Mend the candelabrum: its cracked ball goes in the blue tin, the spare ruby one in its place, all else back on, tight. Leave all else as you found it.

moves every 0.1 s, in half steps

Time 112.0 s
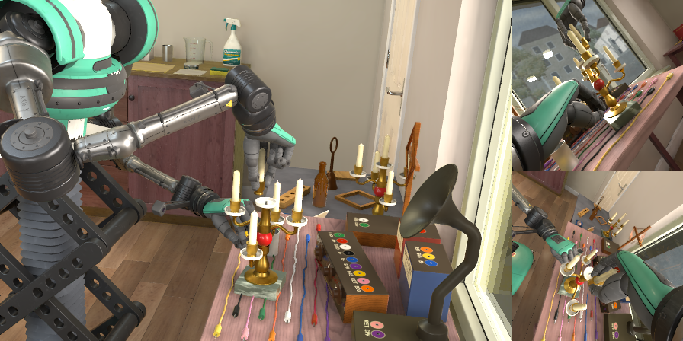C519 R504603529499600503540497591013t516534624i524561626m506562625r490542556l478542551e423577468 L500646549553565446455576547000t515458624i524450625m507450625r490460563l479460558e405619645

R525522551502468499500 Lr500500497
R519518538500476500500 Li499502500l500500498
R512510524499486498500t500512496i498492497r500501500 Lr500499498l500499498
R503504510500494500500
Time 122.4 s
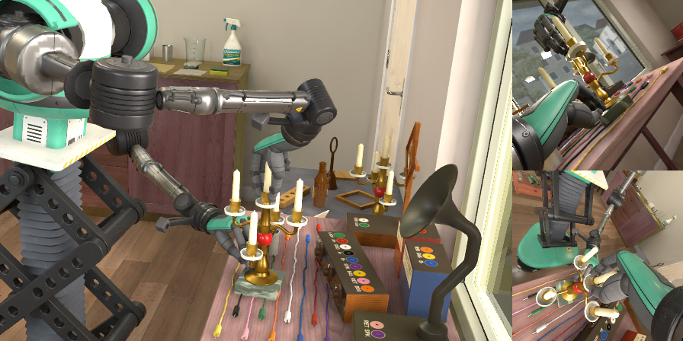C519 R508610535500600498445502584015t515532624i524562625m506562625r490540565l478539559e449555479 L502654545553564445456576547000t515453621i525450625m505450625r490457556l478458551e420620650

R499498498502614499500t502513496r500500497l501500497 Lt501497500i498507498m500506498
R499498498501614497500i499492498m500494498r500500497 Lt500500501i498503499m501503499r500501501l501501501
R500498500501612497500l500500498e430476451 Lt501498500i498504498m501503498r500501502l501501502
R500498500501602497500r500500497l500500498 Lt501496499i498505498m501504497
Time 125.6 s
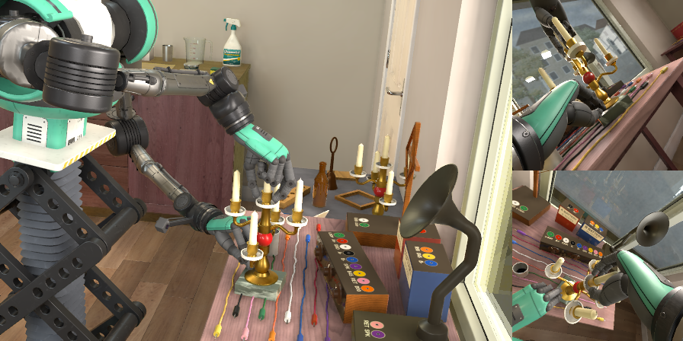C519 R508611535499600498599501487025t514527624i524566625m507567625r490542559l478540553e438546470 L502654545553564445456576547000t515452622i524449626m505450625r490457556l478458551e420620650

R499498498502392499500r500500504l501499503
R501498497502398499500r500500503
R502500499502408499500r500500502l500500502
R504498499503416501500r500500502
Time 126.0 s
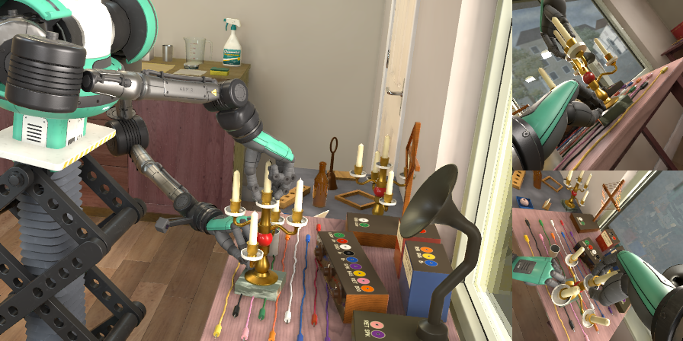C519 R507611535500600498588501547025t515527624i524567625m507567625r490541563l478539557e428545464 L502654545553564445456576547000t515452622i524449626m505450625r490457556l478458551e420620650

R502500499501418502500r500500502
R502498499500418500500r500500502l501500502e520506510
R502500499502416499500
R504498499502406499500r500499501
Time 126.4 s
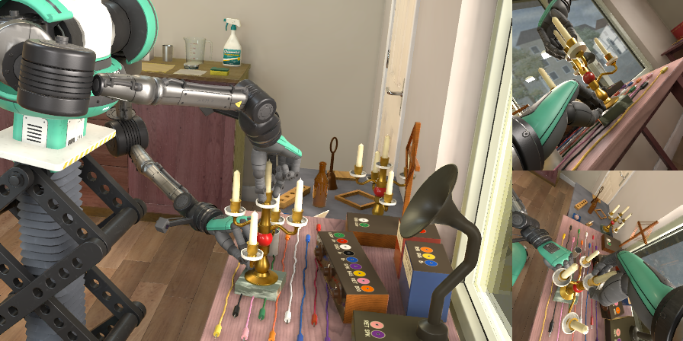C519 R508611535500600498541501591025t515527624i524567625m507567625r490541565l479539559e431547466 L502654545553564445456576547000t515452622i524449626m505450625r490457556l478458551e420620650

R502500499501394502500r500499501e561522539
R501500502501388502500
R501498504500386500500e580510565
R501500502500386500500
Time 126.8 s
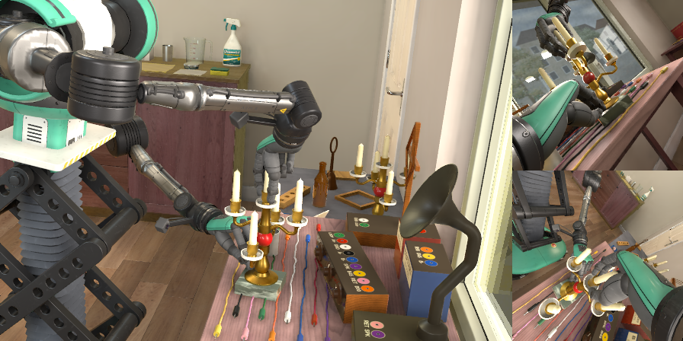C519 R508610535501600499464501593025t515527624i524567625m507567625r490540566l479539560e445551475 L502654545553564445456576547000t515452622i524449626m505450625r490457556l478458551e420620650

R500500500498386501500
R500500500499400503500e560498575
R501500502498420501500
R502498499498450501500
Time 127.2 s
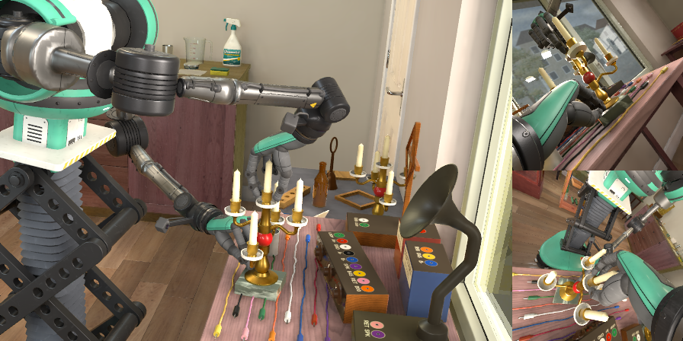C519 R508610535501600500415500552025t515527624i524567625m507567625r490540566l479539560e457551489 L502654545553564445456576547000t515452622i524449626m505450625r490457556l478458551e420620650

L500500500
hold
hold
R498500501t500501500i500499500m500498500 L500488500
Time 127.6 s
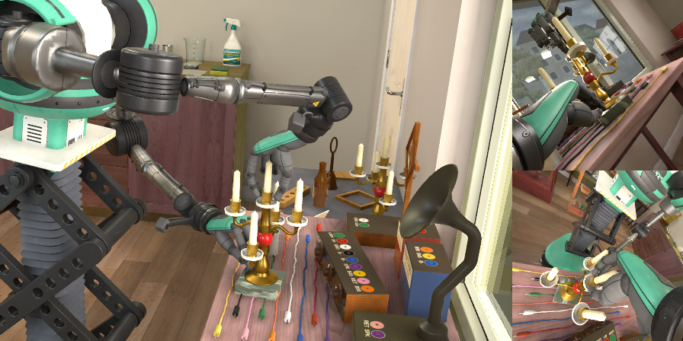C519 R508610535500600499413500549025t515527624i524567625m507567625r490540566l479539560e459551492 L502654545553565445456576547000t515453622i524449626m505450625r490457556l478458551e420620650

R498500501499504498500t500504500i500496500m500495500 L500478500
R498500501499506498500 L501482497498500501500
R497500499500512500500t500504500i500496500m500495500 L501498496
R500500500500532500500t500503500i500496500m500495500 L499508498
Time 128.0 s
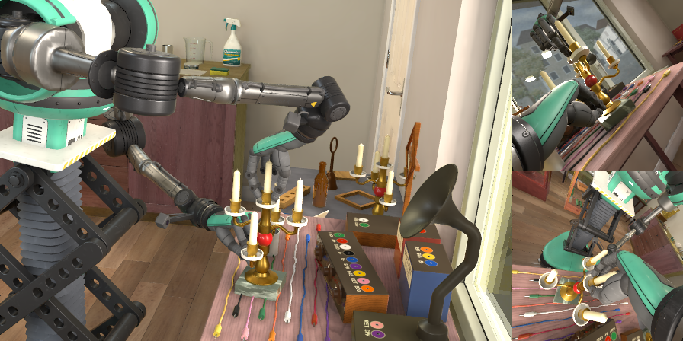C519 R508610535500600499416501555017t514530624i524562625m507562626r490540566l479539560e458551490 L502652544553564445455577546000t515453622i524449626m505450625r490457556l478458551e418620649

R500500500500556500500t500499500i500496500m500499500e473498461 L500510500
R499500498500582500500t501500500i499500500m500499499
R499500496502602499500t501506498i499498499m499496498r500500499l500500499
R499500496501612497500t502512497i499495498m499493497r500500497l500500497e424494421 Lt501501501i499504499m501503499r499499498l500499498
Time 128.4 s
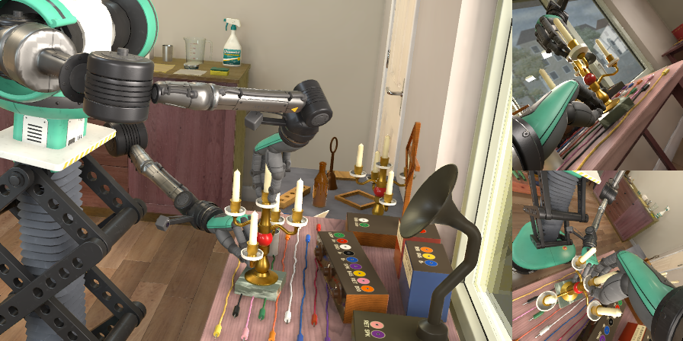C519 R508611535500600499462501593016t515531624i524561625m506562625r490540566l479539559e449552479 L502653545553564445455577546000t515453622i524449626m505450625r490457556l478458551e419620650

R499500498501614497500t502514496i499493498m499492497 Lt500503501i499503499m501502499r500500501l501500500
R499498498501614497500m500492497r500500497e422478439 Li499502499m500501500r500501503l501501502
R500498500502614499500t501511497r500500497l501501498 L500500500t500502500r500501504l501502504
R500498500502602499500l501501498 Li500501499r500501503
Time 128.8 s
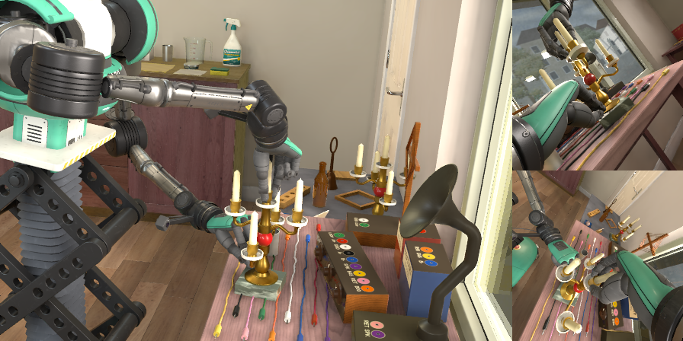C519 R508611535499600498540502592013t515533624i524561625m506561625r490540562l479540556e434548467 L502653545553564445455577546000t515457623i523451625m505450626r490458558l479459553e419620649

R498498501501590497500r500500497l501501498 Li501500500
R498500501501582497500l500500498e475470489 Ll500500501
R498500501502580499500r500501497l500500498 Lm500500499r500500501
R499500503500578500500 Lt500501500
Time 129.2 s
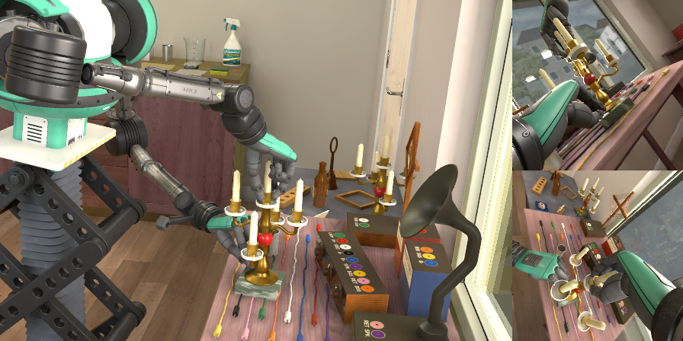C519 R507611535500600499584501555013t515533624i524561625m506561625r490540559l479540553e428542464 L502653545553564445455577546000t515457623i524451625m505450625r490458560l478459554e419620650

R499500503500582500500r500501498l500501498
R499498503500592500500 Li500499500
R501500502500600500500
R501500502500608500500r500501499l500501499
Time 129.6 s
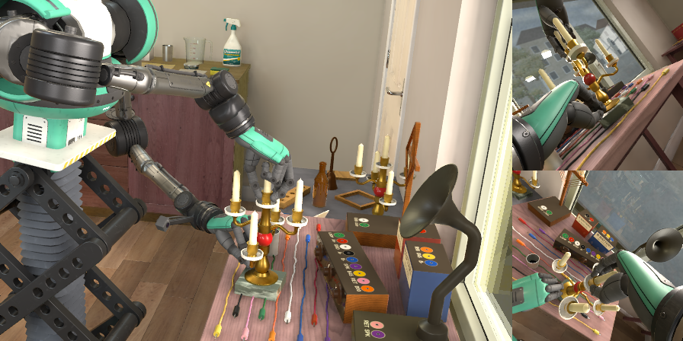C519 R507611535500600500600500493013t514533624i524560625m506561625r490541557l478541552e433543467 L502653544553564445455577546000t515457622i524451625m505450625r490458560l478459554e419620649

R501500502500612500500
R501500502498616501500e585508567
R500500500498612501500r499501499 Lt500501500
R500498500496596501500
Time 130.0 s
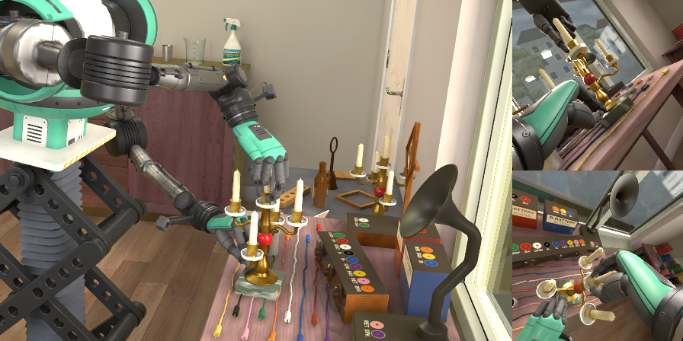C519 R508611535501600500565499424013t514532624i524560625m506560625r490542556l478542551e449546479 L502653545553564445455577546000t515457622i524451625m505450625r490458560l478459554e419620649

R500498500498574501500e544512551 Lt499501500
R500498500499542503500
hold
hold
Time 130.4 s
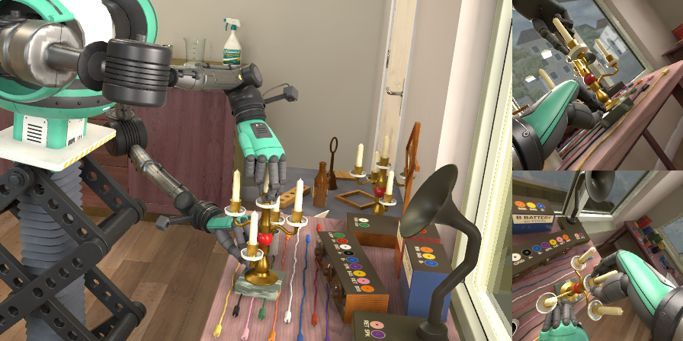C519 R508611535500600499544499410013t514532624i524560625m506560625r490542556l478542551e455547486 L502653545553564445455577546000t514458622i524451625m505450625r490458560l478459554e419620649

Ri499495498r500501500 Li501498501
R497500499500498500500t501506498i499498499m500497498
R499498498500496500500t500499500i500501500m500501500r500499500
R499498498500494500500r500499500
R500498500500490500500t500499500i500501500m500502500
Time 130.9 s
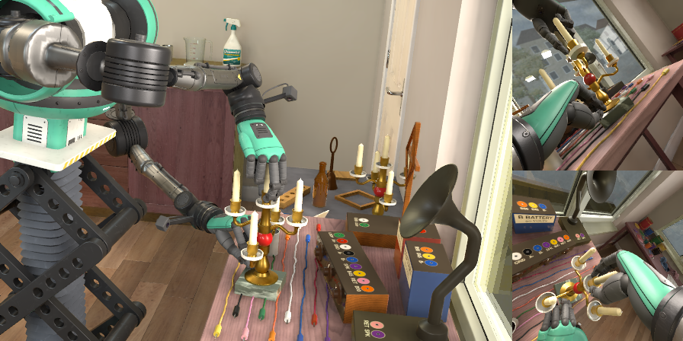C519 R508611535500600499546499411016t514530624i524561625m506561625r490542556l478542551e454547485 L502653545553564445455577546000t515457622i525450626m505450625r490458560l478459554e419620649

R498500501500470500500t500499500i500502500m500502500
R499500498500444500500t500497500i500504500m500504500
R497500499500416500500t500496500i500504500m500504500e449484445
R497500499500398500500t500497500
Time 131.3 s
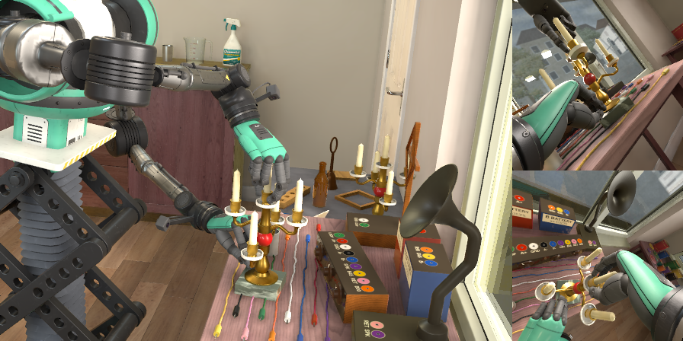C519 R508611535500600499575499434023t514527624i524565625m506565625r490542556l478542551e448545478 L502653545553564445455577546000t515457622i525450626m505450625r490458560l478459554e419620650

R497498499500388500500t500499500i500502500m500502500r500499502l500499501
R499498498500388500500t501500500r500499506l501498505e417492438 Li499500500
R499498498500392500500r500499506l500499503 Li499501499
R500500500501398502500l501499505e448486470
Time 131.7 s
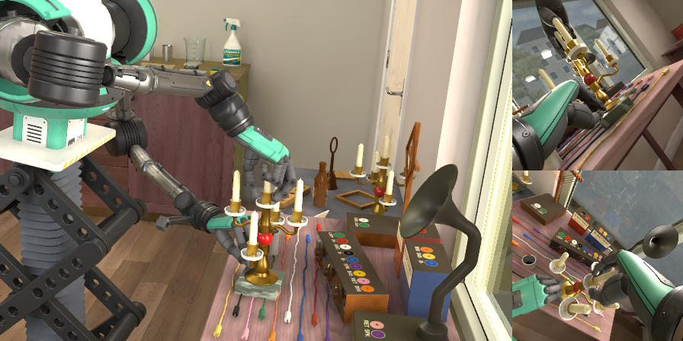C519 R507611535499600498600501506026t514526624i524567625m506567625r490541561l478540555e433544467 L502653544553564445456577546000t515457622i524450626m505450625r490458560l478459554e419620649

R500500500503406501500r500500502l501499504
R503498501502414499500r500500502
R502498499502420499500r500500502l500499502e495498497
R502498499502422499500r500500502 Lt499501500
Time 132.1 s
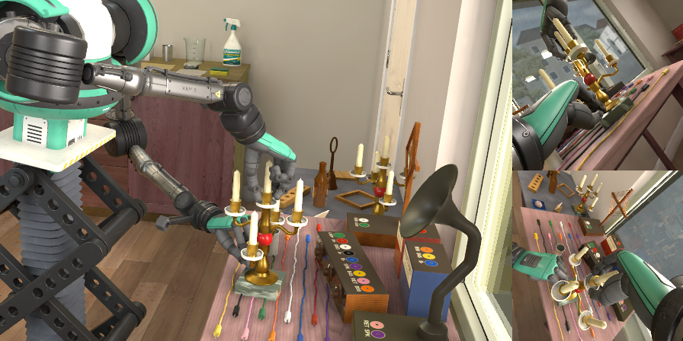C519 R507611535500600498582501558026t515526624i524567625m506567625r490541564l479539558e429542464 L502653544553564445455577546000t514458622i524452625m505450625r490458560l478459554e419620649

R504498499502420499500r500500502l500500501e514530506 Li501499500
R502500499500416500500 Li501498500
R500500500501406502500
R501500502500394500500
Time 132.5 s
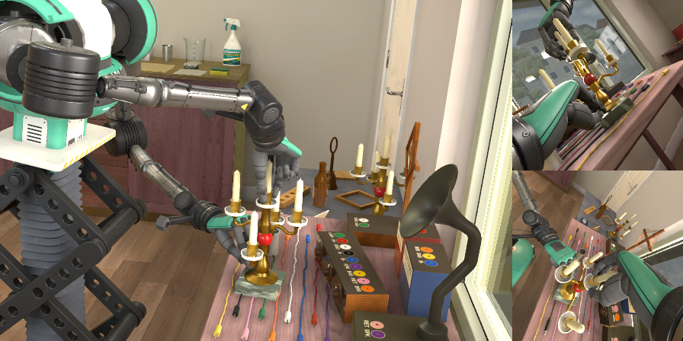C519 R508611535500600498529502596026t515526624i524567625m506567625r490541566l478539559e434548467 L502653544553564445455577546000t514458622i524452625m505450625r490458560l478459554e419620649

R503500501500386500500
R501500502500386500500
R501498502501386502500
R501500502498388501500e574492581 Lt499501500
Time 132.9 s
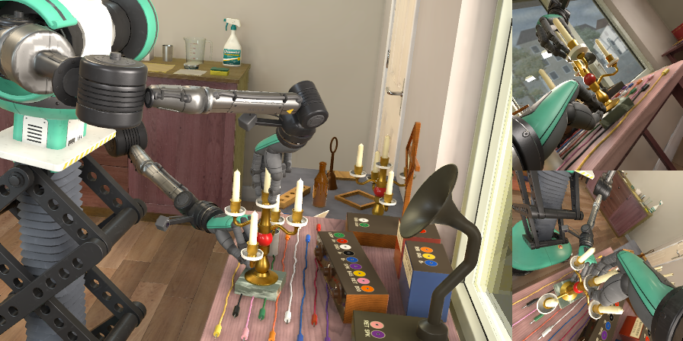C519 R508610535501600500451500587026t515526624i524567625m506567625r490541566l478539560e449553479 L502653544553564445455577546000t514458622i524452625m505450625r490458560l478459554e419620649

R501500502498404501500
R502498499496426499500
R499500498496456501500
hold
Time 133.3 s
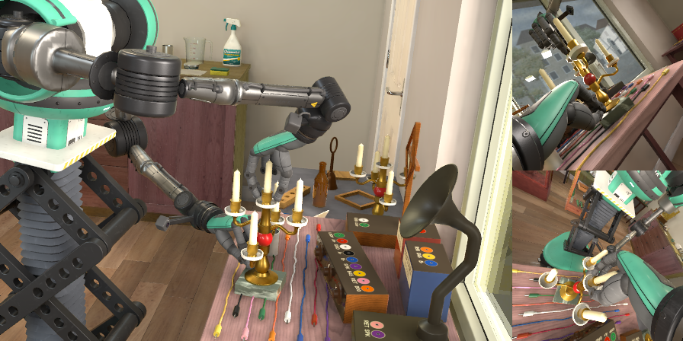C519 R508610535500600500413501550026t515526624i524567625m506567625r490541566l478539560e458552491 L502653545553564445455577546000t514458622i524452625m505450625r490458560l478459554e419620649

hold
hold
R502500499499502498500t500502500i500498500m500497500 L500502500
R502498499499504498500t500504500i500496500m500495500 L502504499
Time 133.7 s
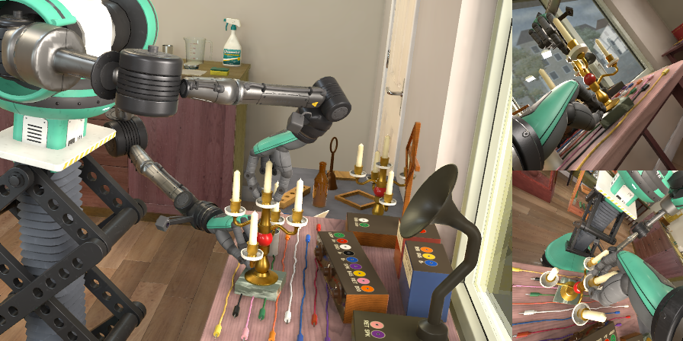C519 R508610535501600499413501549024t515527624i524566625m506566625r490541566l478539560e458552491 L502653545553564445455577546000t514458622i524452625m505450625r490458560l478459554e419620649

R502498499500506500500t500504500m500495500e497492497 Lt499499499i500499500m500502499
R500500500502512499500t500504500i500496500m500495500 Lt500495497i500501499m500504498
R502500499502532499500t500504500i500496500m500499500 Lt500492496i499503498m499505497r500500498l501500498
R499500498500556500500i500501500 Lt500496498i500500499m500503498r500499497l501499498
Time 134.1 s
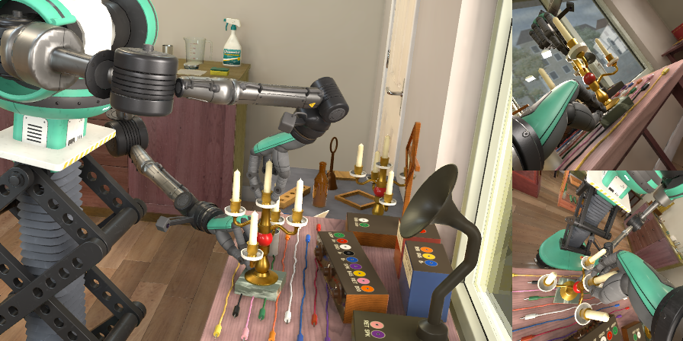C519 R508610535501600499422501563016t515532624i524562626m506563626r490541566l478539560e457551489 L502653545553564445455577546000t514457620i524453625m505451624r490458559l479459554e420620649

R499500498500582500500t500504500e453500439 Lt499503501i501496501m500499501l500499498
R499500498502602499500t501503499i499497499m500495498 Lr500500499
R499500498502612499500t502508497i499493498m500493497r500500497l501500498e425492423 Lt499503501r500501501l500501501
R499500498502614499500t502512496i498490498m500491497 Lt499498499i501499500m500503499r500501502l501501502
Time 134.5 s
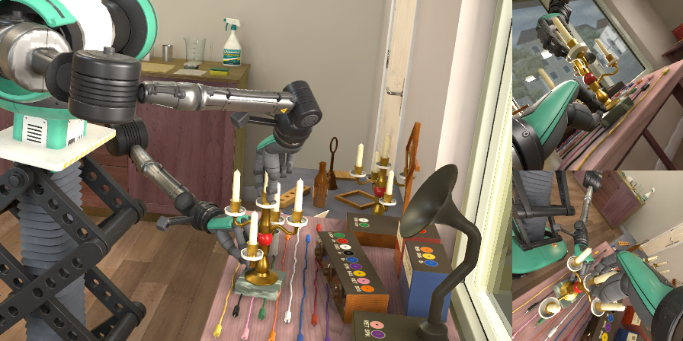C519 R508611535500600499482501598014t515533624i524562625m506561625r490541564l479539558e445551475 L502653544553564445455577546000t514458621i524452625m505450625r490458558l478459553e420620649

R499498498502614499500r500500497l501500497 Lt500493497i500502499m500505497r500500501l501500501
R499498498502612499500r500500497l501500497e427474450 Lm500505497r500499499l500499499
R500500500501602497500m499493497 Lt499497499i500499500m500503499r500499497l500499498
R500500500499590498500t500512496i499492497r500500497l500500498 Lt499504501i501495501m500499500
